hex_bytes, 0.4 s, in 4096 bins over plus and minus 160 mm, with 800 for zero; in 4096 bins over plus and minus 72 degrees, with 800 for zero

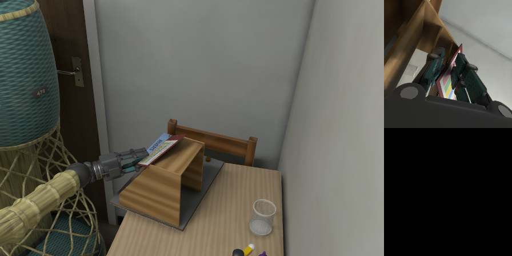R -138 793 1013, 92 -8 39, -14 -98 13, 24. Camera 974, 3 55 84, 100 -5 0

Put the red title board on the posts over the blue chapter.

84C9207AA800801800FFF
